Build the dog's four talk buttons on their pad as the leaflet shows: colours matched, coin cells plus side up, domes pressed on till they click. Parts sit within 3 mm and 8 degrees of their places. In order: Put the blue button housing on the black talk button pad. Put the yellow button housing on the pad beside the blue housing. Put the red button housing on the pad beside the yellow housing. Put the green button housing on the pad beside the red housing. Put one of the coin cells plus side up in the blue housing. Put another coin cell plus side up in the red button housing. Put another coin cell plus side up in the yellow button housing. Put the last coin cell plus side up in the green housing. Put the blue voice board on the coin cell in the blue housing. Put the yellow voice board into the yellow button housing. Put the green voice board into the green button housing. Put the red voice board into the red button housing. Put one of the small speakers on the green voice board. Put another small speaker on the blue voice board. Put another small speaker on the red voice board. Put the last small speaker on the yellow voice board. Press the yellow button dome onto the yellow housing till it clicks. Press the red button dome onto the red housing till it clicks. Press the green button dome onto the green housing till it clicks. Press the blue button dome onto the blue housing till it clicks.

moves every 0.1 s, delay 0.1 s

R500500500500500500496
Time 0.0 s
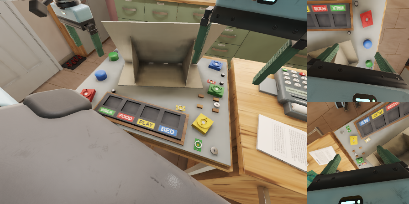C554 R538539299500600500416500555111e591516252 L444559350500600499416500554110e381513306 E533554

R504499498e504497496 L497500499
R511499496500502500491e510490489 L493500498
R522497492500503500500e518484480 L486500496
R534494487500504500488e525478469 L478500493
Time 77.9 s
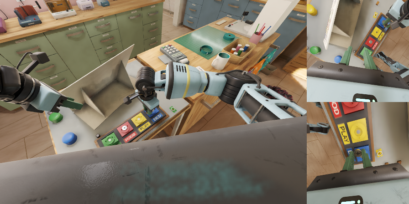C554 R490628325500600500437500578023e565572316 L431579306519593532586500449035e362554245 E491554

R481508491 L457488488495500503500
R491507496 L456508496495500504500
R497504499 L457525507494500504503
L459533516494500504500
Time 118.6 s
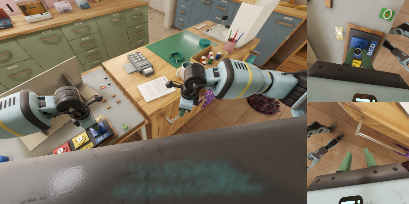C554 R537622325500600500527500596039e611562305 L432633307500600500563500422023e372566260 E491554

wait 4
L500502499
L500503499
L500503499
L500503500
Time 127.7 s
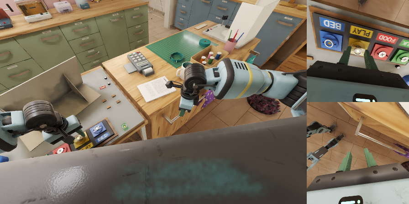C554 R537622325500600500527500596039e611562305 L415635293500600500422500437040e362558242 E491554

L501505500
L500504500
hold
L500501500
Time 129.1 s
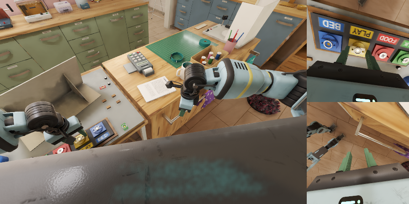C554 R537622325500600500527500596039e611562305 L415634293500600500422500437049e362557243 E491554

L532490513
L540495516
L545499518500501500489
L546501519e528509543
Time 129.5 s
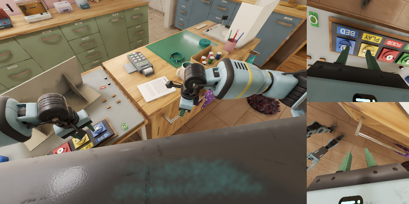C554 R537622325500600500527500596039e611562305 L430631299499600500422499437049e370561259 E491554

L546502519e531508541
L546501519e533508538
L544502517
L540503516500501499500
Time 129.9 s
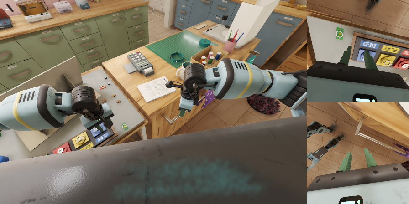C554 R537622325500600500527500596039e611562305 L450631308499600500421499438038e384565276 E491554

L532505513
L521509509
L511509505
L504505502
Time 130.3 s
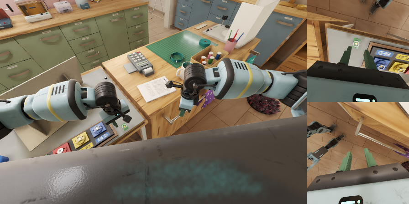C554 R537622325500600500527500596039e611562305 L462634313500600500421500439038e393568282 E491554

L501502500
hold
hold
hold
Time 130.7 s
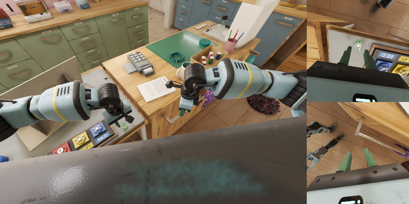C554 R537622325500600500527500596039e611562305 L463635313500600500421500439038e393568282 E491554

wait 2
L499506500500501500500
L499512500500502500500
L499517500
L500519500500501500500
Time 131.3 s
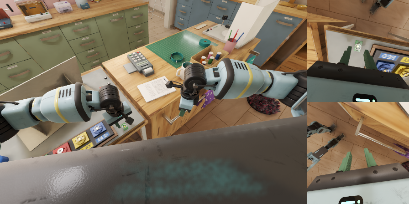C554 R537622325500600500527500596039e611562305 L463640313500600500420500440038e394570282 E491554

L500517500
L500513500
L500508500
L500504500
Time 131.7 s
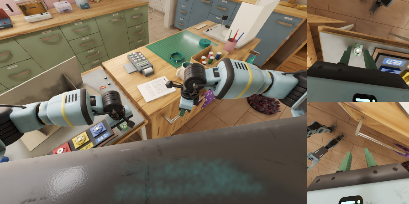C554 R537622325500600500527500596039e611562305 L463646313500600500420500441038e395573281 E491554

hold
hold
L500500500500500500479
hold
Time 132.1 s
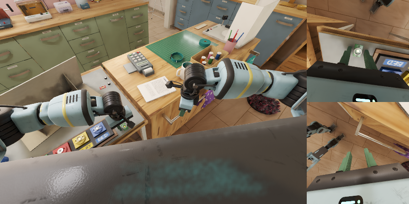C554 R537622325500600500527500596039e611562305 L463646313500600500420500441035e395573281 E491554

hold
hold
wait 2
R500495500 L500494500500498500490
R500489500 L501488500500495500500
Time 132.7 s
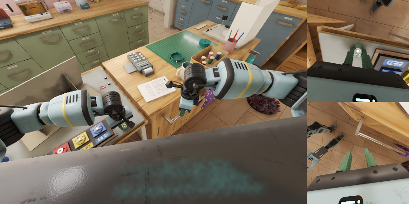C554 R537622324500600500527500596039e611562305 L463646313500600500420500440023e395573281 E491554

R500479500 L505482501500490500500
R500472500 L510479501500485500500
R501471500 L513478501500483500500
R501475500 L514479501500483500500
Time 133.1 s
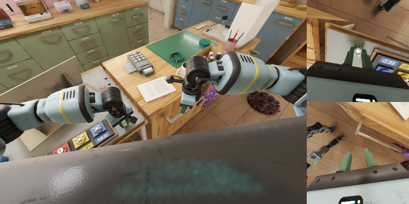C554 R537612325500600500527500596039e611557305 L466638313500600500432500427023e396571283 E491554

R500482500 L514480501500482500500
R499488501 L514480501500482500500
R500495500 L514480501499483500500
L514480501499484500500
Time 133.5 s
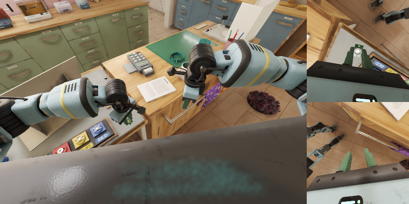C554 R537605325500600500527500596039e611555306 L472628314499600500454500411023e401569287 E491554

R500500500 L511485501500487500500
L508490501500491500500
L504495500500495500500
hold
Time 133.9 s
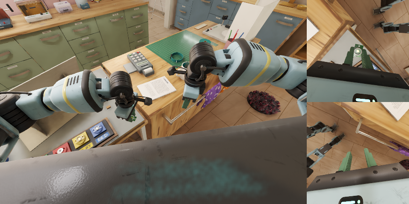C554 R537605324500600500527500596039e611555306 L476623314499600500470500404023e404568289 E491554

hold
hold
B501502506
B502506516
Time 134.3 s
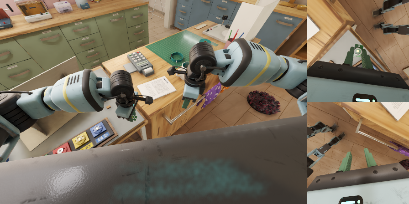C554 R537605325500600500527500596039e611555306 L476622314499600500471500404023e403568289 E491554

B504510527
B506513538
B507517548
B507520557
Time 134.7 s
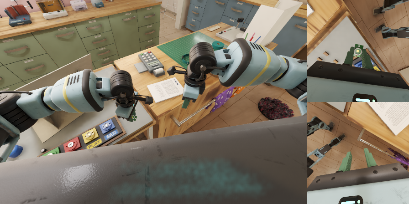C554 R537605325500600500527500596039e611555306 L476622314499600500471500404023e404568289 E491554

B508522564
B509524569
B509526573
B509527576
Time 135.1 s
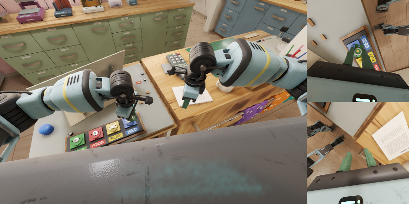C554 R537605324500600500527500596039e611555306 L476622314499600500471500404023e404568289 E491554

B510527577
B510527576
B509526573
B508524569
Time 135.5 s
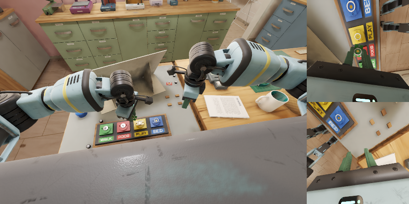C554 R537605324500600499527501596039e611555306 L476623314500600500471500404023e404568288 E491554

B508522563
B507519555
B506516546
B505513537
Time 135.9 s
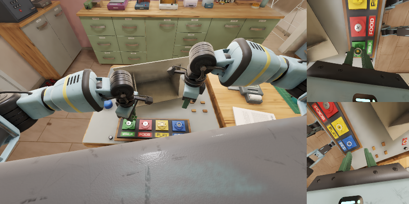C554 R537605324500600499528500596039e612555306 L476623314500600500471500404023e404568289 E491554

B504509526
B502505515
hold
hold
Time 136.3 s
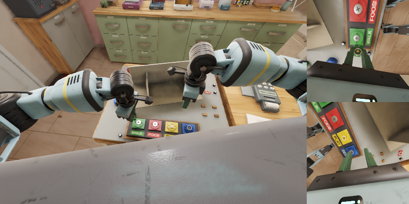C554 R537605324500600500528500596039e612555306 L476623314500600500471500404023e404568289 E491554

hold
hold
hold
R505497503500500501500 L503503500500498500500
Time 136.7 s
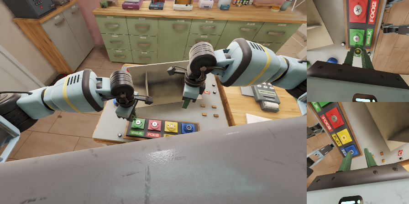C554 R537605325500600500527500596039e611555306 L476622314499600500471500404023e404568289 E491554

R512494506501500502500 L507507500500495500500
R521492511501500504500 L511512501500492500500
R529491516501500505500 L513517502500490499500
R536495519502500506500 L510518501500491499500
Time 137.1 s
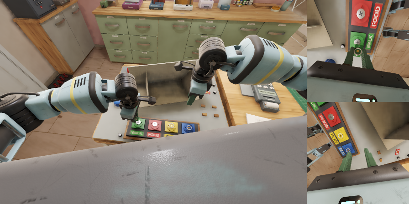C554 R545602329495600501527501596039e619553300 L481628315500600500482500402023e408571289 E491554

R540500522502500507500 L505515500500493500500
R542505523502500507500 L502510500500496500500
R543508522502500507500 L501505500
R543510522503501507500
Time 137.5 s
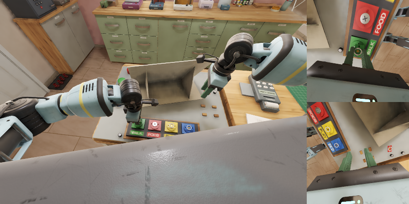C554 R564603339484599504527501596039e631552287 L482632315500600500489500401023e409574289 E491554

R542510523503501508500
R541511523502500508500 L500500500
R540513523502500507500
R539515525503500507500
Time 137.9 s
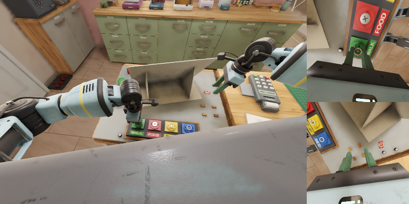C554 R582608349472596507528501596039e637552279 L482632315500600500488500401023e409574289 E491554

R536517528503500507500
R528521532502500507500e493506511
R517525535502500507500
R500528535503500506500
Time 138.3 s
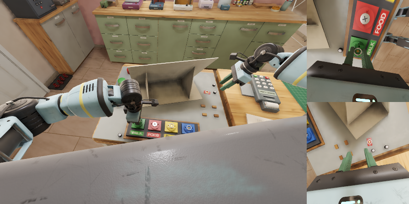C554 R595617363461592510528501596039e634555283 L482632314500600500488500401023e409574289 E491554

R486530531503500506500
R482528524502500506500
R485525518502501505500
R491520510501501503500
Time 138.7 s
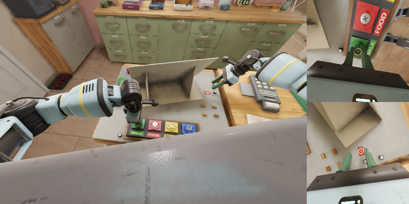C554 R589629374453587513528500596039e625564292 L482632315500600500488500401023e410574289 E491554

R496513504
R498506501501500501500
hold
hold
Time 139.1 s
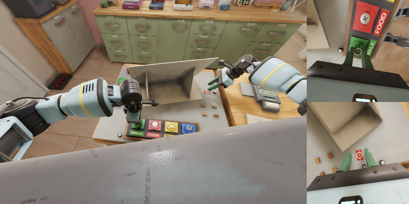C554 R588633375452587514528500596039e623566293 L482632315500600500488500401023e409574289 E491554

hold
L499502501
L498504501
L499505500
L500506500
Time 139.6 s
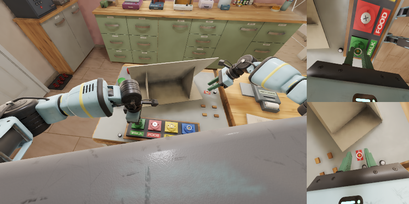C554 R588633375452587514528500596039e623566293 L482633315500600500488500401023e409575289 E491554

L500506500
L500506500
L500505500
L500504500
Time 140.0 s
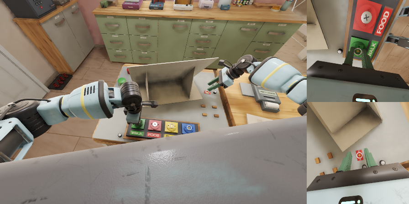C554 R588633375452587514528500596039e623566293 L482636315500600500488500401023e409576288 E491554

L500502500
L500501500
hold
hold
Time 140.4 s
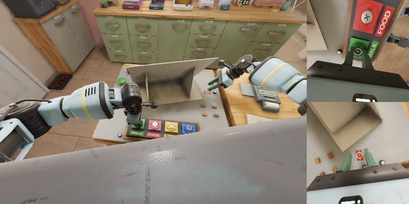C554 R588633375452587514528500596039e623566293 L482637315500600500488500401023e410576288 E491554

hold
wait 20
R500506500
R500512500500501500500
R500516500
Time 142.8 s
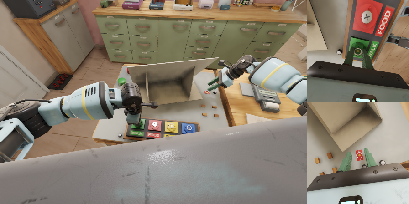C554 R588635375452587514528500596039e622567293 L482637315500600500488500401023e410576288 E491554

R500518500
R500517500
R500513500
R500507500
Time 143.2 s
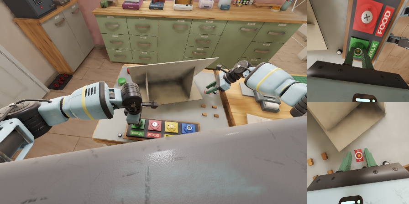C554 R588642375452586515529500596039e620570294 L482637315500600500488500401023e410576288 E491554

R500504500
hold
hold
R500500500500500500479 L500501500500500500510
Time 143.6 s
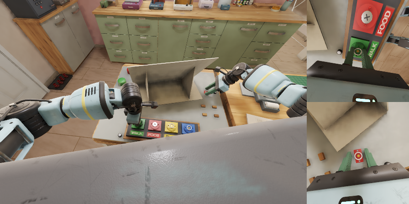C554 R588644375452587515529500596039e620571294 L482637315500600500488500401023e410576288 E491554

L500501500500500500509
hold
hold
hold
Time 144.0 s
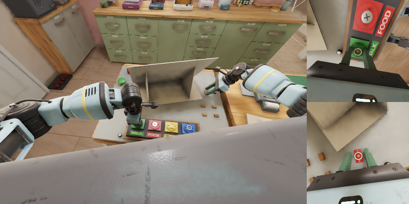C554 R588644375452586515529500596039e620571294 L482637315500600500488500401033e410576288 E491554

hold
hold
hold
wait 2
R500492500500500500490 L500494500
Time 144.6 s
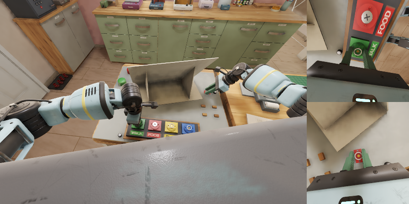C554 R588644375452587515529500596024e620571294 L482637315500600500488500401032e410576288 E491554

R500483498 L498488499
R501471493 L488488493
R500465486 L476492485
R498471471 L466498480
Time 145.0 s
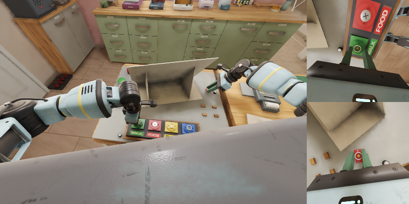C554 R588634372452587515529499596023e626565289 L478633313500600500488500401032e403574286 E491554

R493484457 L463505477
R480494455499498500500 L467507479
R467498460499497501500 L473506484500500500500
R458500466499497501500 L481505489
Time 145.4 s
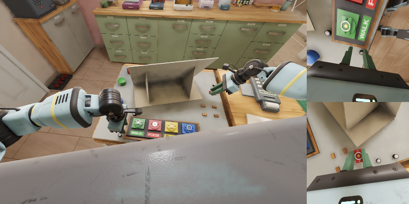C554 R582628356452587514528499596023e636559278 L463634304500600500488500401032e389574277 E491554

R454501470499497500500 L488503493
R452500473500497500500e497500505 L494501497
R452500475500497501500
R452500476500497501500
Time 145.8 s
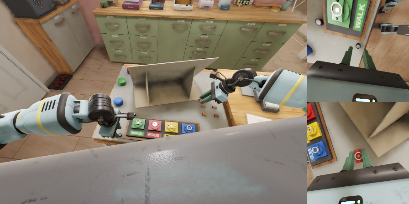C554 R562628343452587512524500597023e635560279 L459635301500600500488500401032e386574274 E491554

R452501476499497500500
R451499476500497500500
R451499476500497500500
R452500475500497500500
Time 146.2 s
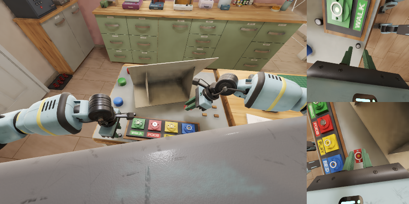C554 R540628332451587510519500598023e629565286 L459635301500600500488500401032e387574274 E491554

R452500475500497500500e477513521
R452500476500497501500e473513523
R452499477500497501500
R455499478500497500500
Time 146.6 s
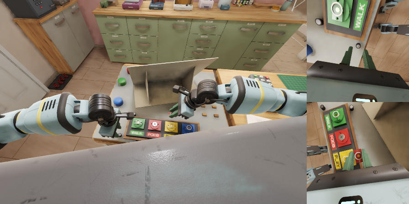C554 R519628322451587507515500599023e617572296 L459635301500600500488500401032e387574274 E491554

R460497481500498500500
R471503486500498500500
R482508492
R492507497
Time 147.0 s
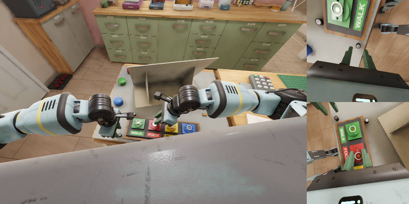C554 R503629314450587506511500599023e606578301 L459635301500600500488500401032e387574274 E491554

R498504499
hold
hold
hold
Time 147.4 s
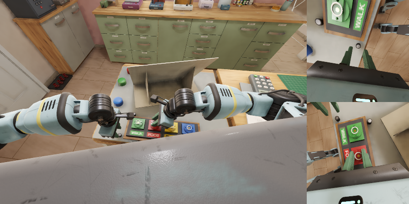C554 R502630314450587506511500599023e606578301 L459635301500600500488500401032e387574274 E491554

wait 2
R499502501
R499504502
R499505501
R500505500
R500506500
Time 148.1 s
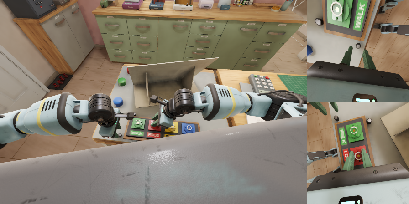C554 R502632314450587506511500599023e605579301 L459635301500600500488500401032e387574274 E491554

R500506500
R500505500
R500503500
R500502500
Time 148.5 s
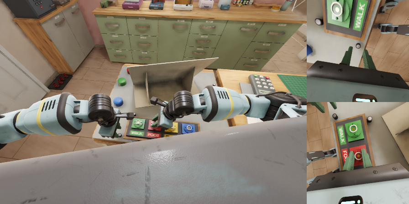C554 R502634314450587506511500599023e605580301 L459635301500600500488500401032e387574274 E491554

hold
hold
hold
L500505499
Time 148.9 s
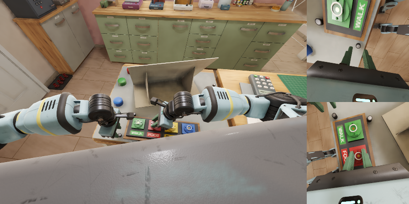C554 R502635314450587506511500599023e605580300 L459635301500600500488500401032e387574274 E491554

L500510499
L500515499
L500516500
L500515500
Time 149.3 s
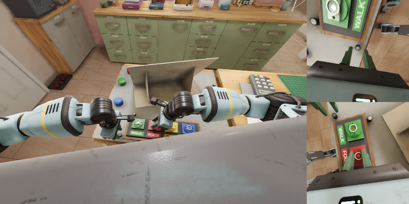C554 R502635314450587506511500599023e605580300 L459641301500600500489500401032e387576273 E491554

L500511500
L500507500
hold
L501501500
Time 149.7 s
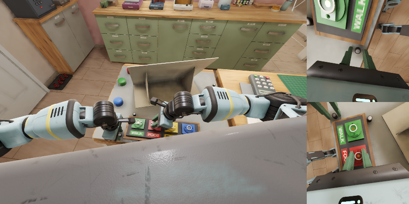C554 R502635314450587506511500599023e605580300 L459644301500600500488500401032e388578273 E491554

R500500500500499500510 L501500500500499500479
R500500500500499500509
hold
hold
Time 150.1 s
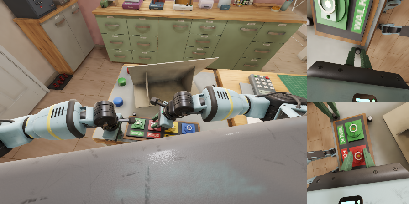C554 R502635314450587505510500599032e605580301 L459644301500600500489500401016e388578273 E491554

hold
L500500500500500500492
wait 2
R500493500 L500494500
R501485501 L501485501
R508476507 L505473503
R518471515e515476501 L511466506
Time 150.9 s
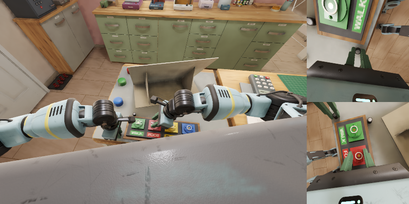C554 R502630315450587505510500599032e607577301 L459640301500600500489500401016e388575274 E491554

R525468521 L523468514
R530468525500501499500 L535476521
R533470526499503497500 L539488524
R533469527499504496500 L537497522
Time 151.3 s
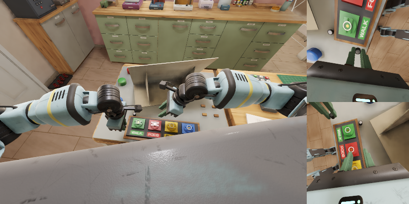C554 R514616324451587506512500599032e616566300 L471628308500600500489500401016e400572285 E491554

R533469527499505495500 L527504517
R533470527499505494500 L517508511
R533470527499505494500 L508507505
R534470527499505495500 L502504501
